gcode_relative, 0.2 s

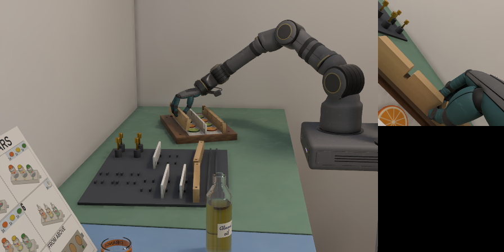R 616 -201 905, 30 11 -95, 89 32 32, 7, tips 12 30 105, 17 49 106, 3 50 105. Base. Camera 368 1724 1370, 11 -96 -25, -99 -11 -1

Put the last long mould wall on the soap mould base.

G91 G1 X-0.3 Y0.8 Z-8.2 A-0.6 B1.0 C-0.3 S0.0
